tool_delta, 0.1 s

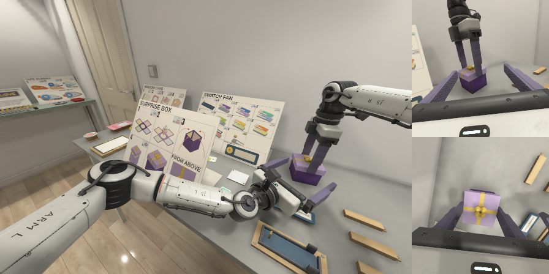R 391 333 417, 1 100 0, -35 1 -94, 87. L 318 306 332, 89 0 46, 46 0 -89, 128. Base. Camera 1247, 0 47 88, 100 0 0

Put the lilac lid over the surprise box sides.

R501500504500500500523 L499499500 B500500500
